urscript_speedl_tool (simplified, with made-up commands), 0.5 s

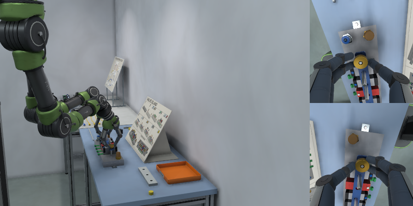R -224 562 1624, -1 100 0, -86 -1 -51, 21, tips 0 -19 144, 12 19 146, -12 19 146. L -290 561 1834, -1 100 -1, 100 1 4, 30, tips 0 24 145, 12 -24 146, -12 -22 146. Base. Camera 1453, 0 21 98, 100 0 0

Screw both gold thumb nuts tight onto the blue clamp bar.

right: speedl(in_tool([0.003, 0.001, 0.000, 0.01, 0.00, 1.65]), a=5)
right: rq_move(245)
right: set_thumb([0.000, 0.004, -0.001])
right: set_index([0.000, -0.003, 0.000])
right: set_middle([0.000, -0.004, -0.001])
left: speedl(in_tool([0.003, 0.000, 0.000, -0.01, 0.00, -0.90]), a=5)
left: rq_move(188)
left: set_thumb([0.000, 0.004, 0.000])
left: set_index([0.000, 0.000, 0.000])
left: set_middle([0.000, -0.005, 0.000])
set_base([0.000, 0.000, 0.000])
